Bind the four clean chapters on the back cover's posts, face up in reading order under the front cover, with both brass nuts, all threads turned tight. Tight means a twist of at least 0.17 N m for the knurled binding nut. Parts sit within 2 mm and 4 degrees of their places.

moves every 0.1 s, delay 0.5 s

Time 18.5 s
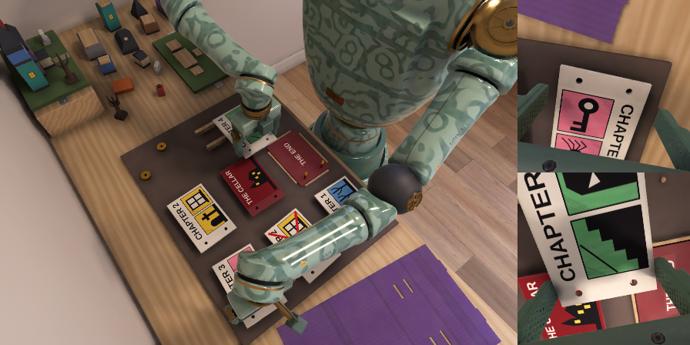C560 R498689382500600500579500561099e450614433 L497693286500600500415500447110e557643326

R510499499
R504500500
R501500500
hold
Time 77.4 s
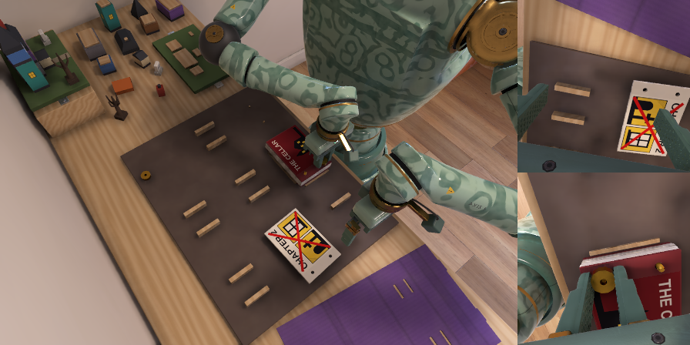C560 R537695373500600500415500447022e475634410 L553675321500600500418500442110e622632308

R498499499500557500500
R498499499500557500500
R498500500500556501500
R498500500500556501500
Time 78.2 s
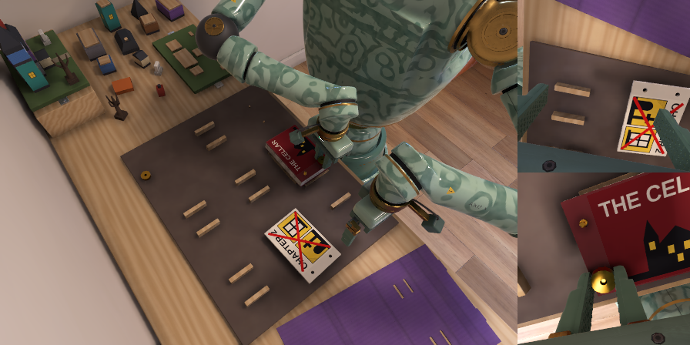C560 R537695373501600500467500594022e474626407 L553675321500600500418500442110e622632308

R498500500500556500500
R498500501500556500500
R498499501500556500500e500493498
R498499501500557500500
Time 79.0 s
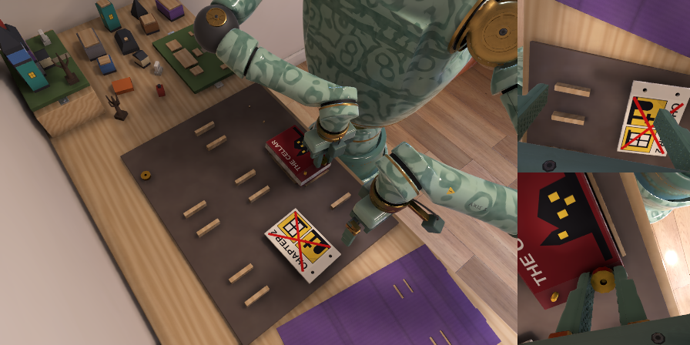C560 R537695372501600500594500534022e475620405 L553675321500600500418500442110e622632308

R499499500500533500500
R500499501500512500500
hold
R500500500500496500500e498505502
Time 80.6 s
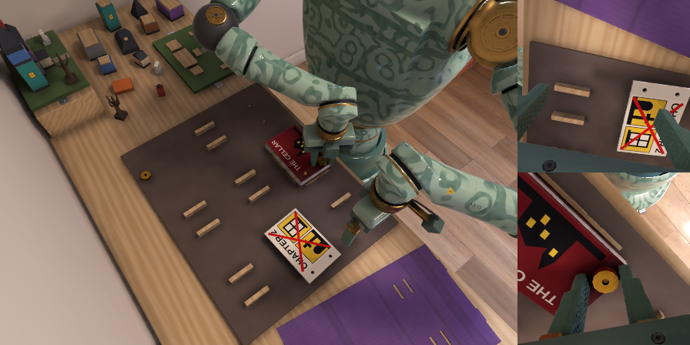C560 R537695372500600500598500517032e474620405 L553675321500600500418500442110e622632308

R500500501500444500500e500510504
R500500501500444500500
R500500501500444500500
R501500500500443500500
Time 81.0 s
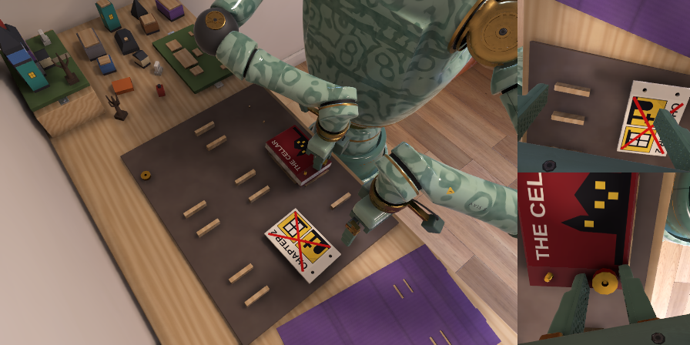C560 R537695372500600500553500585032e474623406 L553675321500600500418500442110e622632308

R501499500500444500500e501509503
R500499500500444500500
R500500501499444500500
R500500500499444500500
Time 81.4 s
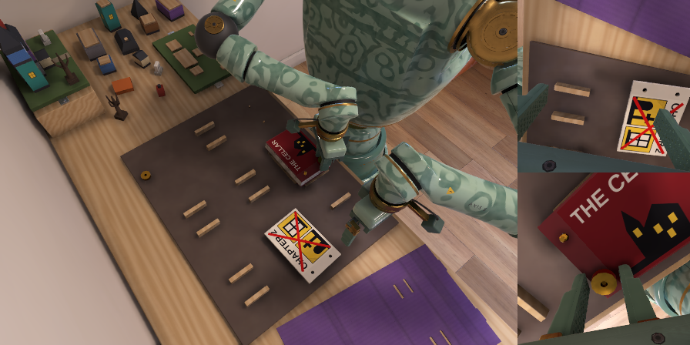C560 R537695372500600500473500596032e474627408 L553675321500600500418500442110e622632308

R500500501500444500500e501509504
R500500501500444500500
R500500500500444500500
R501499500500443500500
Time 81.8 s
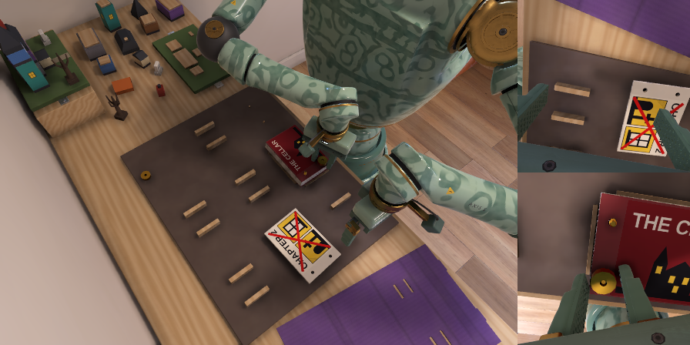C560 R537695372500600501410500544032e475630409 L553675321500600500418500442110e622632308

R501499500500443500500e502509503
R501500501500448500500
R500500501500467500500
hold
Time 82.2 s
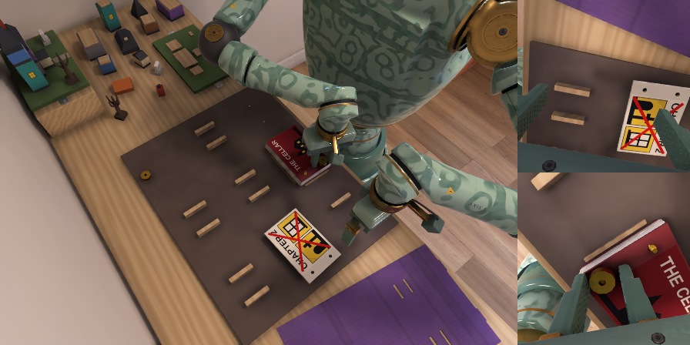C560 R537695373500600500407500463032e475634411 L553675321500600500418500442110e622632308

hold
R500500500500500500483
hold
hold
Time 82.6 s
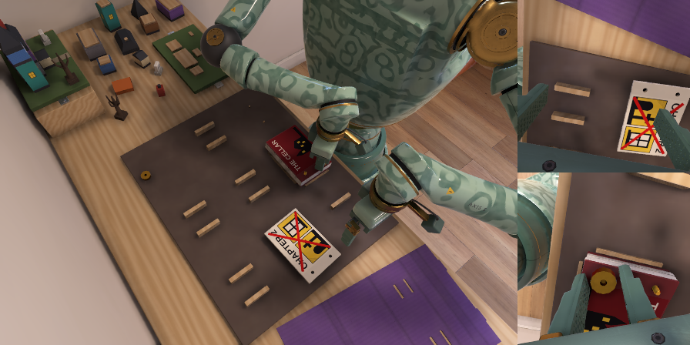C560 R537695372500600500464500407032e475637412 L553675321500600500418500442110e622632308

hold
R500500500500504500500
R500500500500523500500
R500500500500542500500
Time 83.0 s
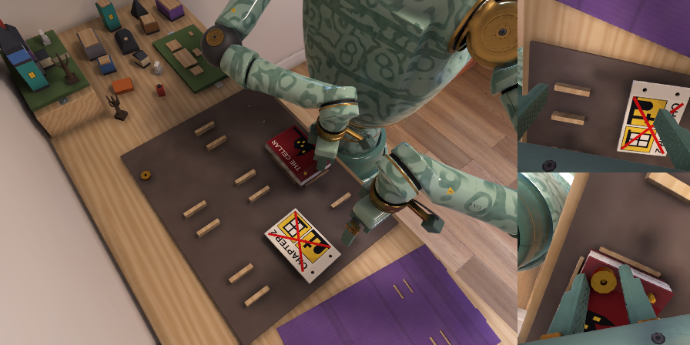C560 R537695372500600500474500403027e475637412 L553675321500600500418500442110e622632308

R500500500500551500500
R500500500500553500500e499495498
R500500500500553500500
R500500500500553500500
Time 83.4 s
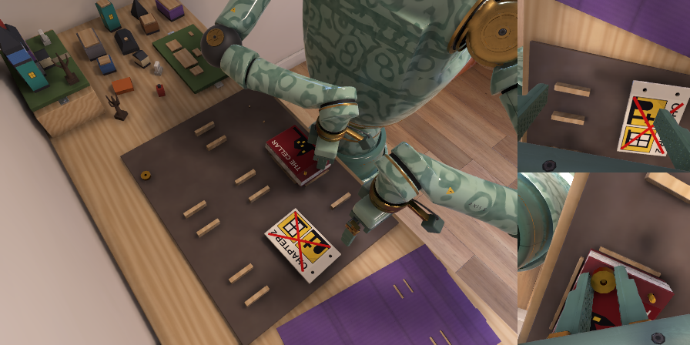C560 R537695372500600500472500404023e475637412 L553675321500600500418500442110e622632308

R499500500500553500500
R499500500500553500500
R499500500500553500500e500495498
R499500500500554501500
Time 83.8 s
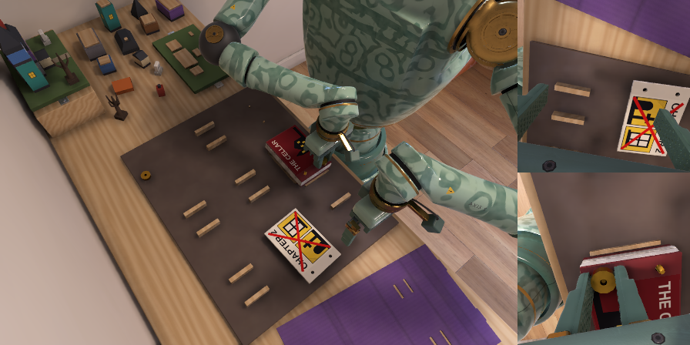C560 R537695373500600500417500444023e475634411 L553675321500600500418500442110e622632308

R499500500500553500500
R499500500500553500500
R498500500500553500500
R498500500500553501500e500494498
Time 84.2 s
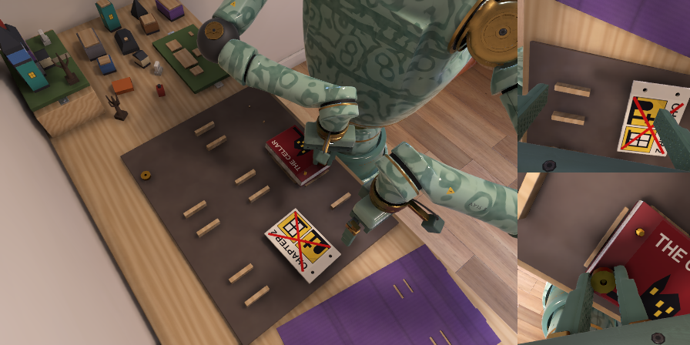C560 R537695373501600500402501519023e474631409 L553675321500600500418500442110e622632308

R498500500500553501500
R498500500500553500500
R498500500500553500500
R498499500500554500500
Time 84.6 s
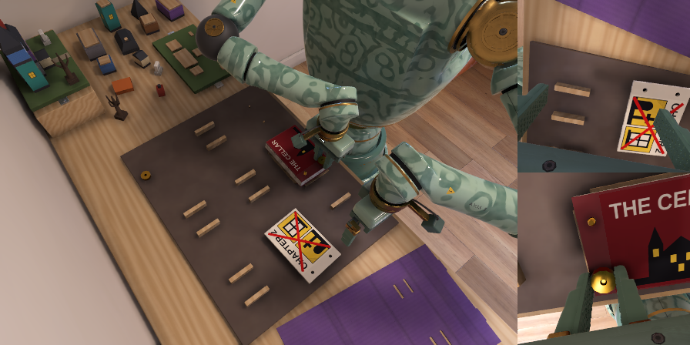C560 R537695373501600500445501583023e474628408 L553675321500600500418500442110e622632308

R498499500501554500500
R498500500501553501500
R498500500500553501500e501494497
R498500500500553500500
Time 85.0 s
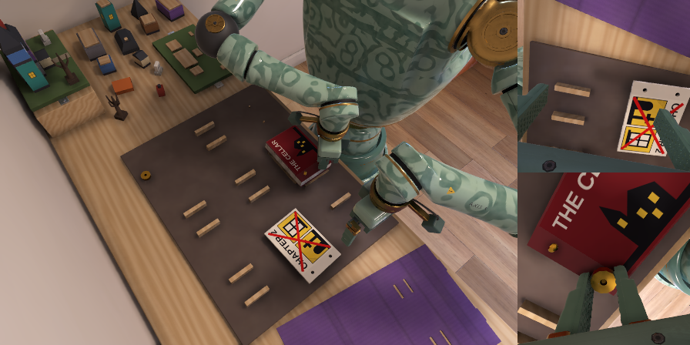C560 R537695372501600500520500598023e474625407 L553675321500600500418500442110e622632308

R498499500500554500500
R499499500500551500500
R499500500500532500500
R499500500500512501500
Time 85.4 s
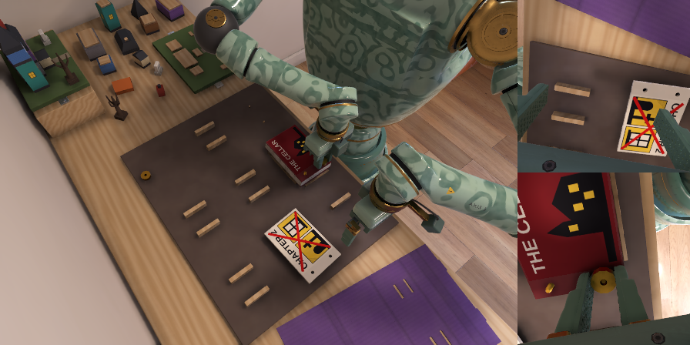C560 R537695372500600500584500554023e475621405 L553675321500600500418500442110e622632308

hold
R499500500500500500490
hold
hold
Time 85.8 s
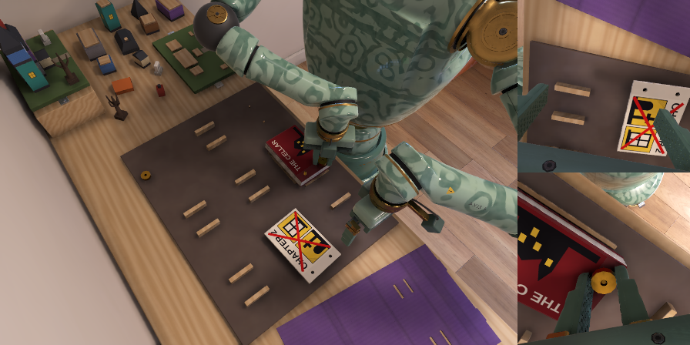C560 R537695373501600500598499480024e475618404 L553675321500600500418500442110e622632308

R499500500499515500500
R499499500499529500500
R499499501500523500500
hold
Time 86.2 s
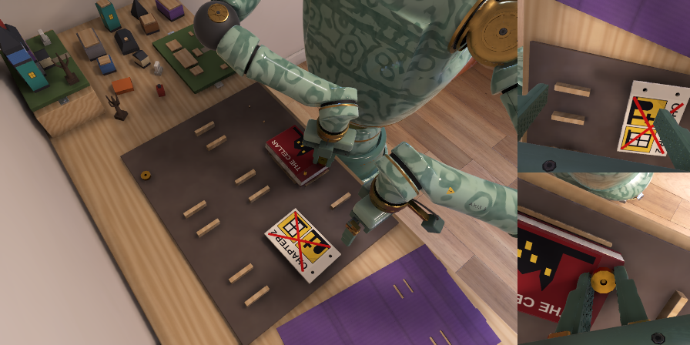C560 R537695372500600500595500470023e475618404 L553675321500600500418500442110e622632308

hold
hold
R499500500500502500516
hold
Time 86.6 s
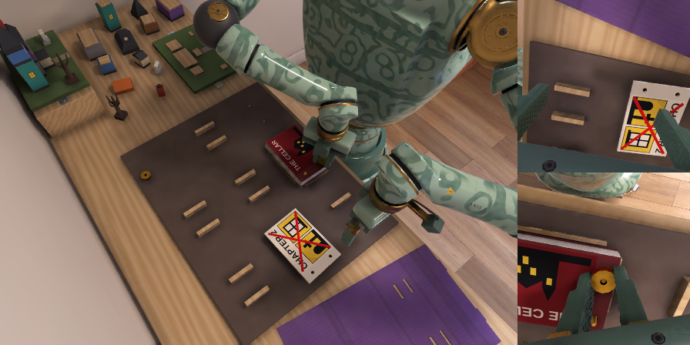C560 R537695372500600500584499446022e475616404 L553675321500600500418500442110e622632308

hold
hold
hold
hold
R500489501
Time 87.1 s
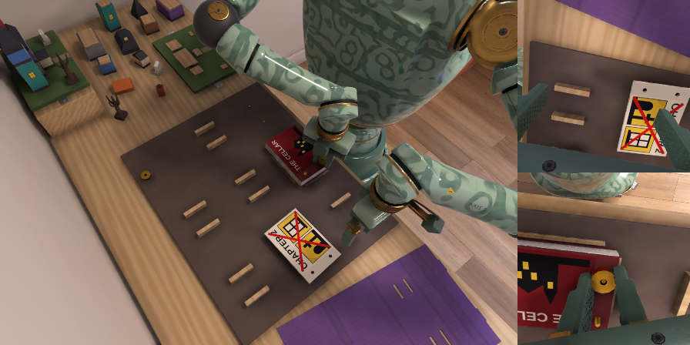C560 R537695372500600500583500444024e475616404 L553675321500600500418500442110e622632308

R497481501500498500500
R485485500500487500500e487493508
R473493499500476500500e480502516
R464498499500469500500e477506521
R461500499500466501500e476506524
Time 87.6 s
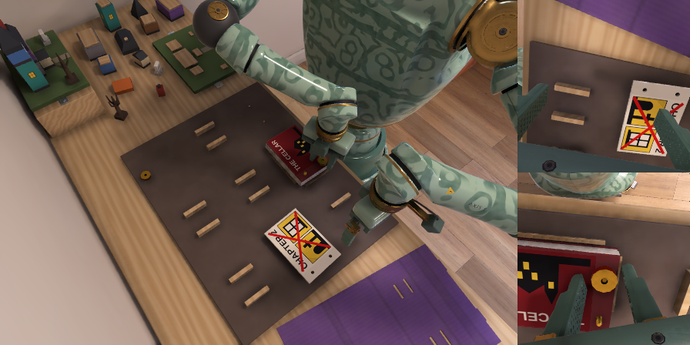C560 R537695372500600500582500443038e475616404 L553675321500600500418500442110e622632308

R459500499500464501500
R459500498500464501500
R459500498500464500500
R459501499500465500500
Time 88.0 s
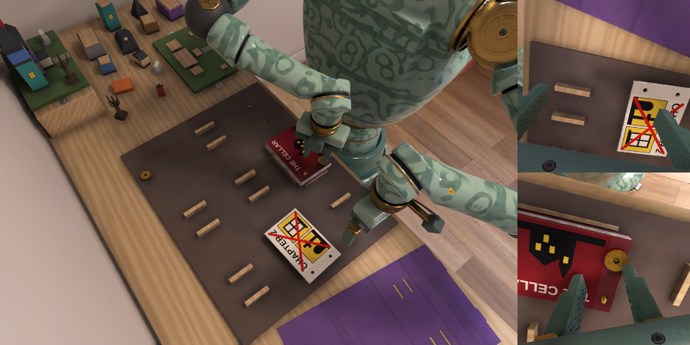C560 R531689372501600500591499459038e470613407 L553675321500600500418500442110e622632308

R459500499500465501500
R459500498500464501500
R460500498500464501500
R459500499500464501500
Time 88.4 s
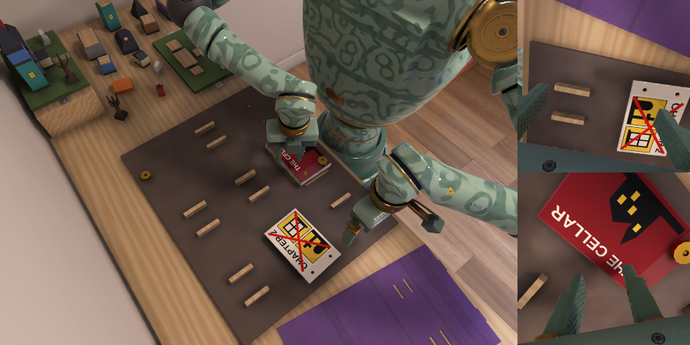C560 R511689371500600500599500517038e458616420 L553675321500600500418500442110e622632308

R459500499500464500500
R459500498500464500500
R459500498499464501500
R459500498499464501500
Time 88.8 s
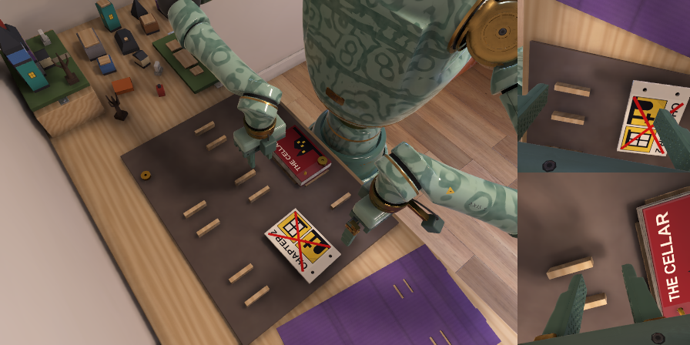C560 R495690370501600500581500559038e453618428 L553675321500600500418500442110e622632308

R459500499500464501500
R459500498500464501500
R460500498500465501500
R459500499500464501500
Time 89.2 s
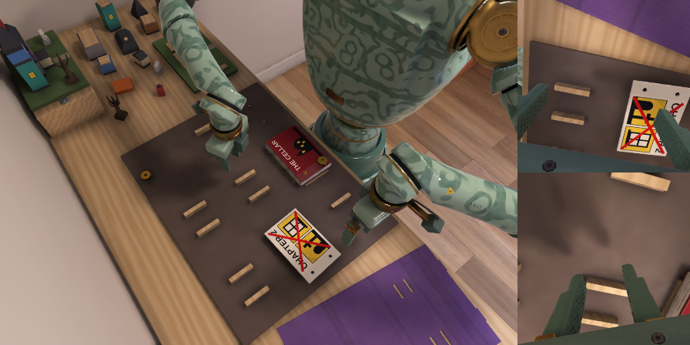C560 R477690369501600500539499592038e450620435 L553675321500600500418500442110e622632308

R459500498499464501500
R461500498499464501500
R468500499500464501500
R474500499500466501500
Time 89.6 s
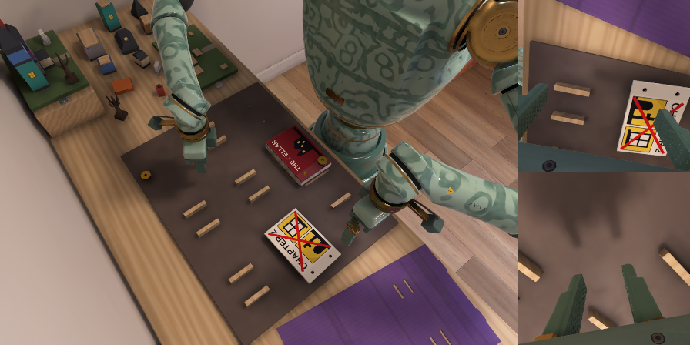C560 R459690368501600500487500599038e449622439 L553675321500600500418500442110e622632308

R471504498500477501500
R466508498500488501500
R472509498
R481508499
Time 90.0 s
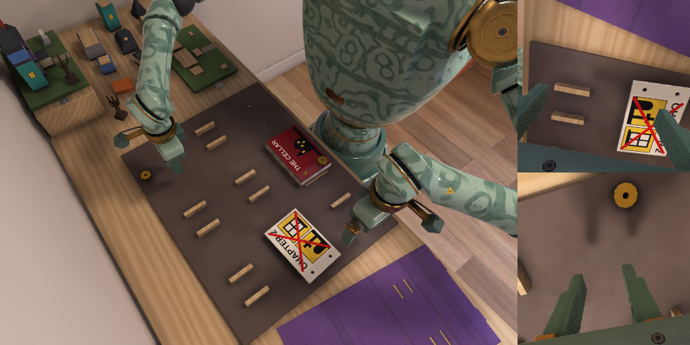C560 R440691367501600500433501575038e450625438 L553675321500600500418500442110e622632308

R490505500
hold
hold
hold
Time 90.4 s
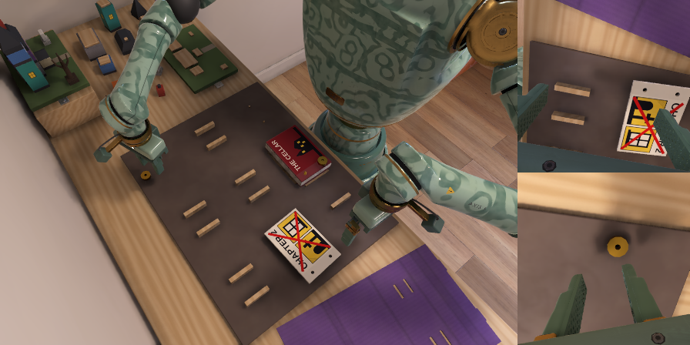C560 R427693367501600500415501552038e453626433 L553675321500600500418500442110e622632308

hold
hold
R500499500
R500498499
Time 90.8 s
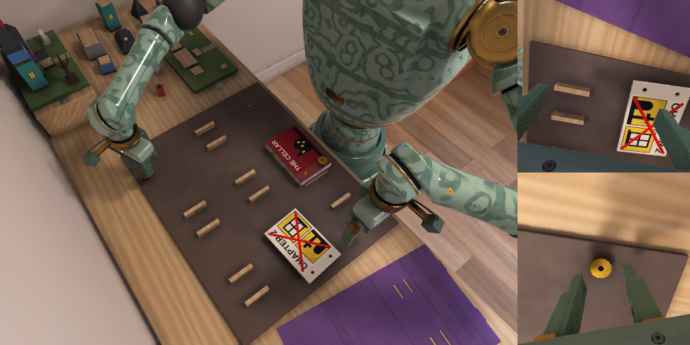C560 R424695366500600500415500552038e454626431 L553675321500600500418500442110e622632308

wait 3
R502506500
R503511500
R502513500
R501512501
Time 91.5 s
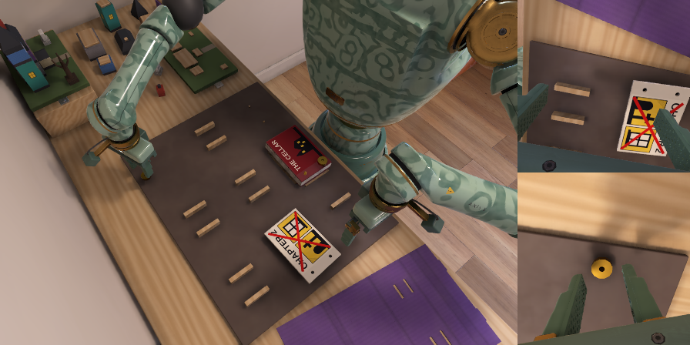C560 R424695366500600500415500552038e454626431 L553675321500600500418500442110e622632308

R501511501
R501509500
R500506500
hold
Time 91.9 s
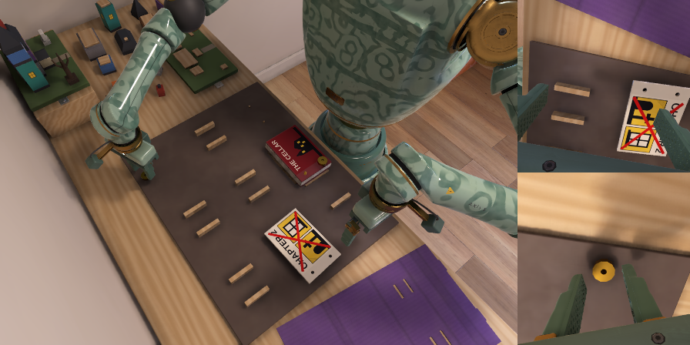C560 R424698366500600500415500552038e455627430 L553675321500600500418500442110e622632308

R500500500
R500500500500500500477
hold
hold
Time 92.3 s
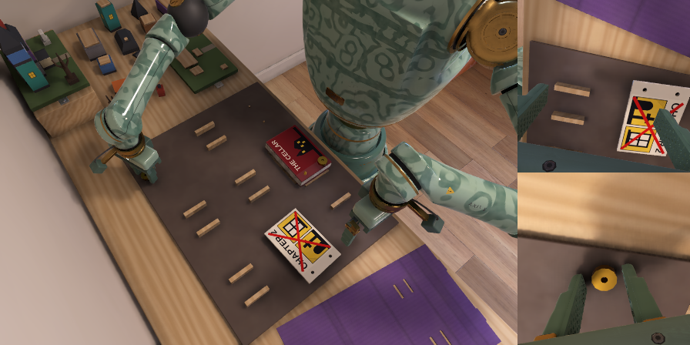C560 R425703366500600500415500552038e456630429 L553675321500600500418500442110e622632308

hold
hold
hold
R501489500500500500490
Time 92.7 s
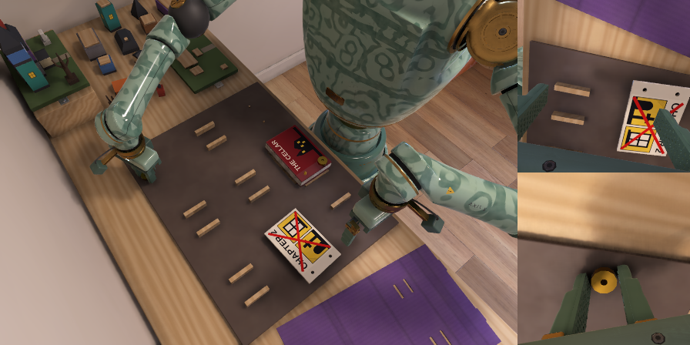C560 R424703366500600500415500552023e457630428 L553675321500600500418500442110e622632308

R502478500
R508470501
R517468501500498500500
R528477500500487499500
R537490500501475499500e494498512
R547498500501470499500e497502509
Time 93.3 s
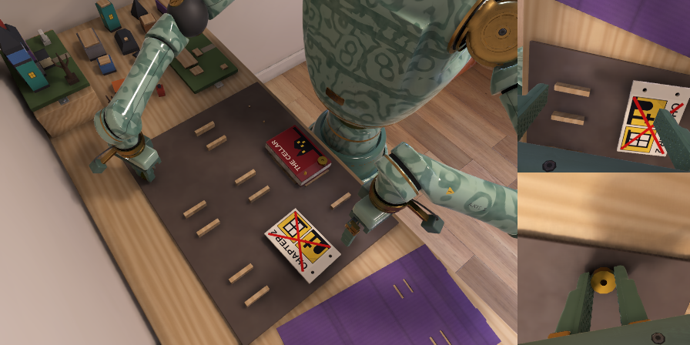C560 R425700366500600500415500552023e456629429 L553675321500600500418500442110e622632308

R552500500501469499500e499504506
R555500500500469499500
R556501499500470499500
R556501499501470500500
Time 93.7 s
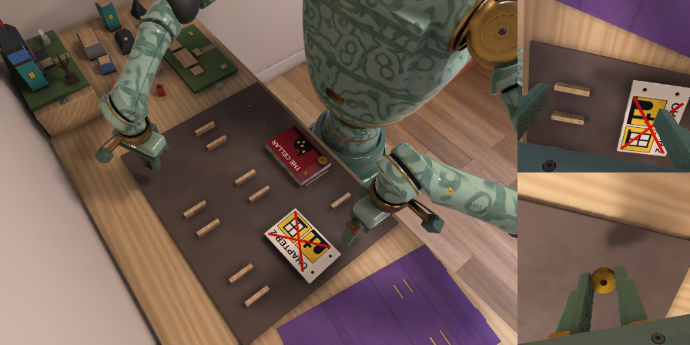C560 R435689366500600500406500535023e451626437 L553675321500600500418500442110e622632308

R556501499501470500500
R555500500500470499500
R555500500500470499500
R554500500501470500500
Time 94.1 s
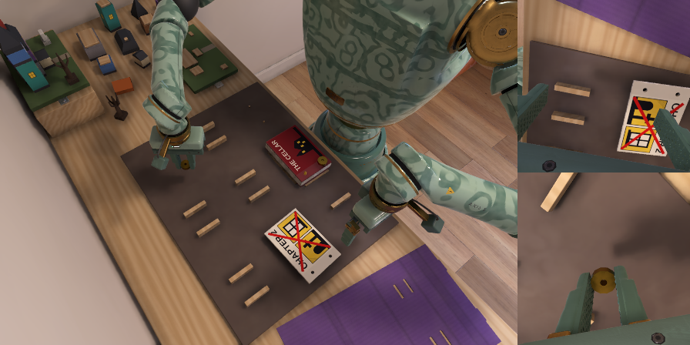C560 R455689366500600499400500496023e451627439 L553675321500600500418500442110e622632308

R554500499501471500500
R555500499500471499500
R554500500500471499500
R551500500500472500500
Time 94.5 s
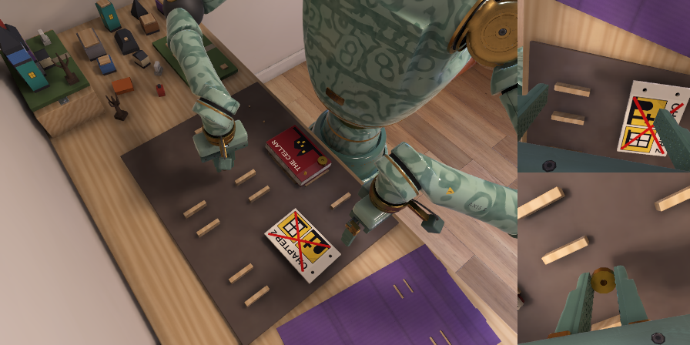C560 R478689366500600499412500453023e453630435 L553675321500600500418500442110e622632308

R547500500500474500500
R537499500500480499500
R524500500500487500500
R511500500500494500500
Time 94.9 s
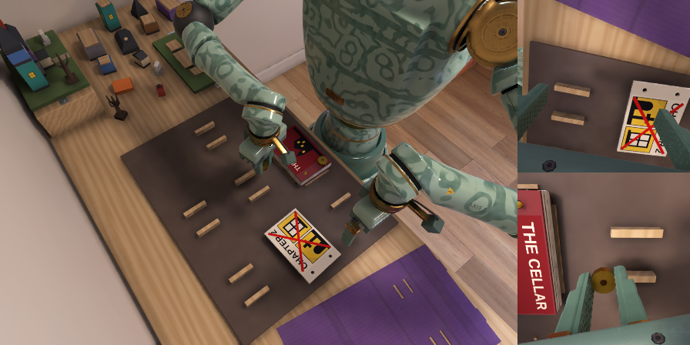C560 R502689366500600500440500420023e459633427 L553675321500600500418500442110e622632308

hold
hold
R505502499
R510504498500500500500
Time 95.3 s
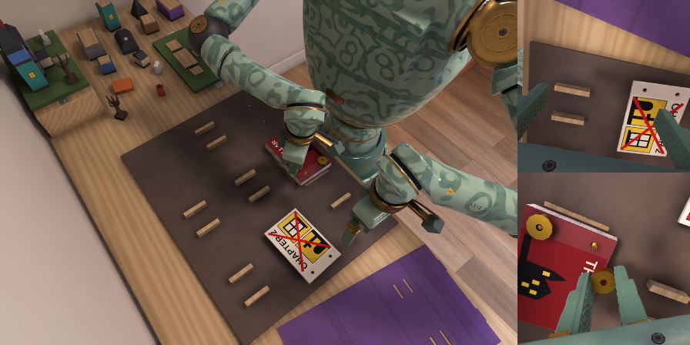C560 R520689366500600500471500404023e468635418 L553675321500600500418500442110e622632308

R512505497
R510506498
R506506499
R503505500
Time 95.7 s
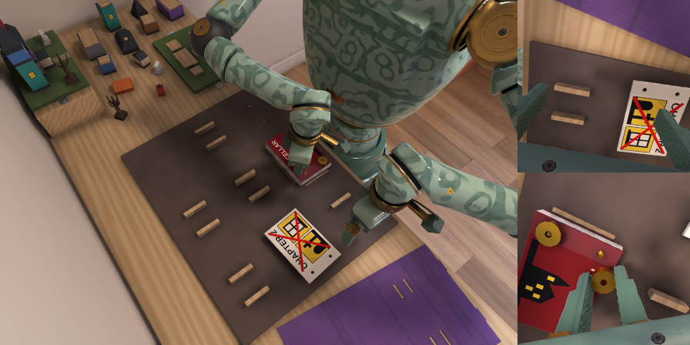C560 R522690365500600500474500403023e470636416 L553675321500600500418500442110e622632308

R501505500
R500506500500504500500
R500506500500523499500
R500506500500544499500
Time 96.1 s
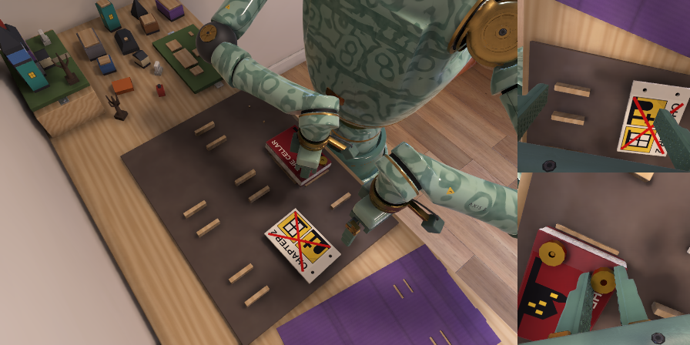C560 R526692364500600500474500403023e473637414 L553675321500600500418500442110e622632308

R499506501500554500500
R499506501500557500500
R499506502500557500500e500499500
R499506502501557500500
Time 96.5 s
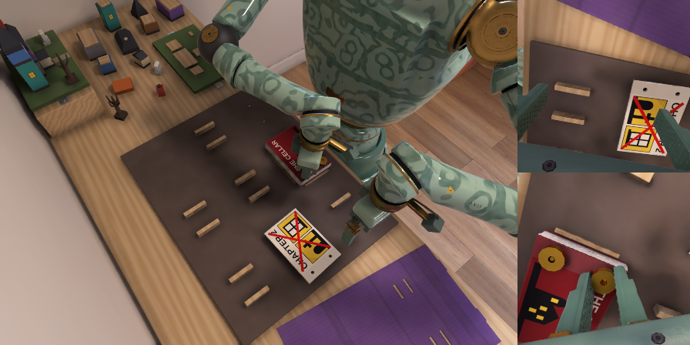C560 R526693364500600500468499405022e473637414 L553675321500600500418500442110e622632308

R499506503501557499500
R499506503501557499500
R499507504501557500500
R499507504501557500500
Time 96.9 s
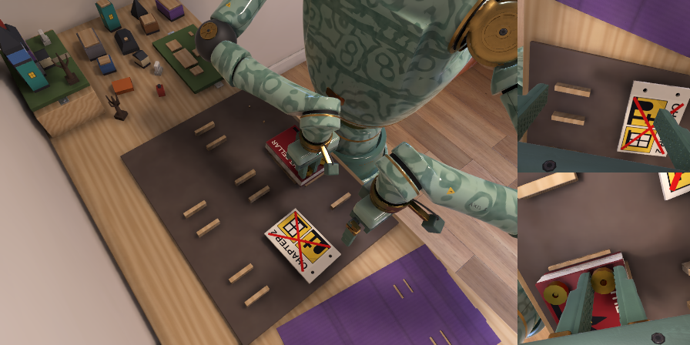C560 R527693364500600499410500456022e472635413 L553675321500600500418500442110e622632308

R500507504501557499500
R500507504501557499500
R500507504502557499500
R501506504502557499500e500499499
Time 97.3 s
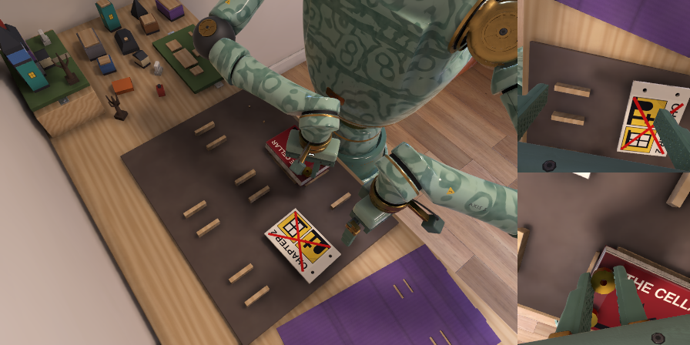C560 R526693363500600499407501537022e472632412 L553675321500600500418500442110e622632308

R501506504501557499500
R501506504501557499500
R501506504501557499500
R502506504501557499500
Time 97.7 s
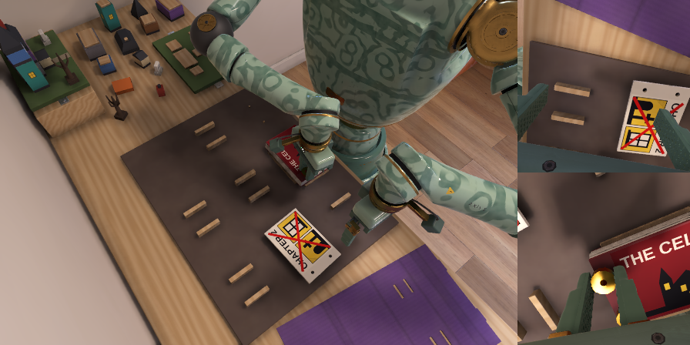C560 R526693363500600498465501594022e471628411 L553675321500600500418500442110e622632308

R502506503500557499500
R502506503500557499500
R502506502500557498500
R502506502500557498500
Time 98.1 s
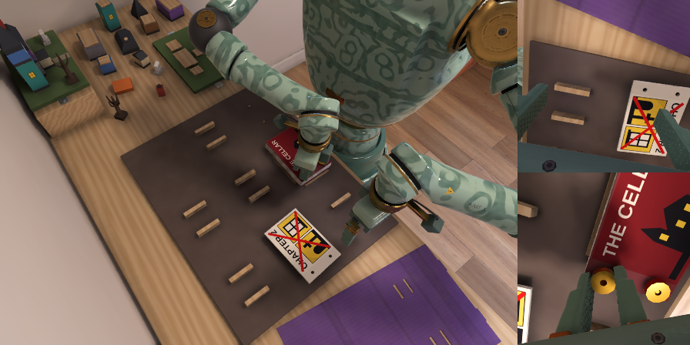C560 R526693363499600499547501588022e471625410 L553675321500600500418500442110e622632308

R502506502500557499500e502498498
R502506501500557499500
R501501500500556499500
R501501500500553499510
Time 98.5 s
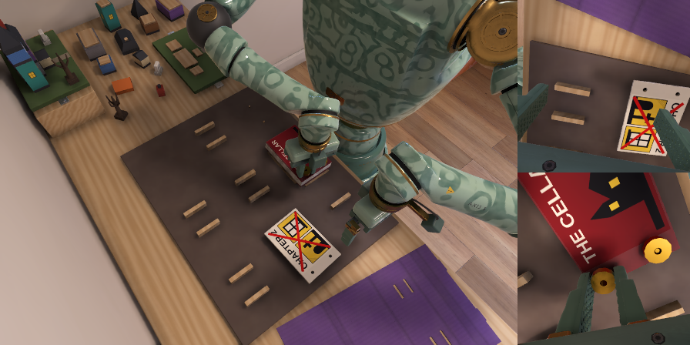C560 R526693364499600499597501525022e471621408 L553675321500600500418500442110e622632308

R501501500500534499500
hold
hold
R500499500500496500500
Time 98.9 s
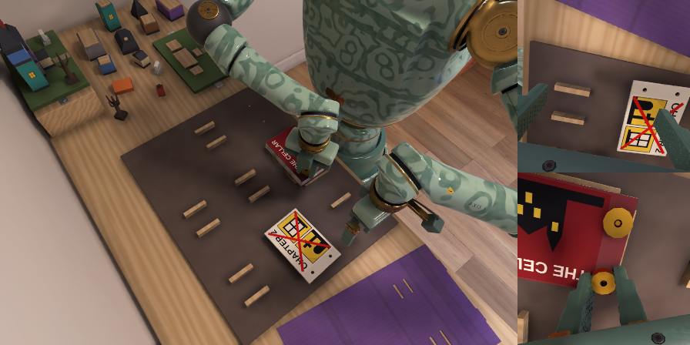C560 R526694364500600500583500444022e471619407 L553675321500600500418500442110e622632308

R500499500500477500500
R500499500500456500500
R500500501500446500500
R500500501500444500500
